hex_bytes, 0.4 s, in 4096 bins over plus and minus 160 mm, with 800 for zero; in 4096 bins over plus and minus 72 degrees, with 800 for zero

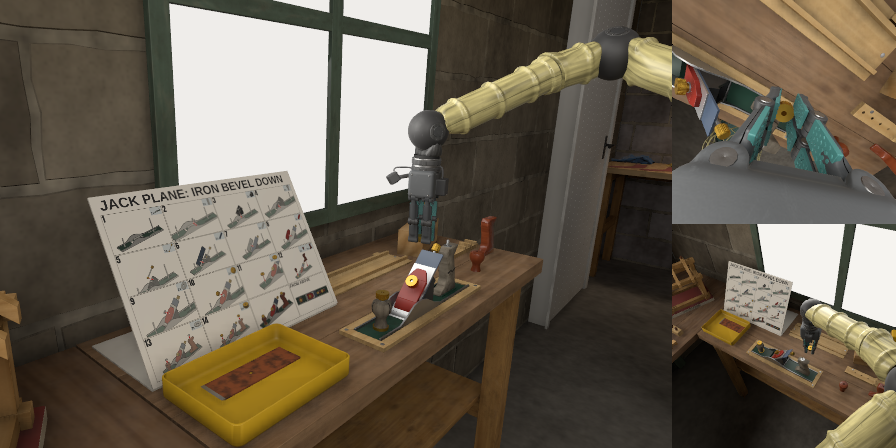R 204 300 1072, 1 100 0, 43 0 90, 19. Base. Camera 426, 1 26 97, 100 -3 0

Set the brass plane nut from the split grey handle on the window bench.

92487CC0D8097F686BEAC800800800
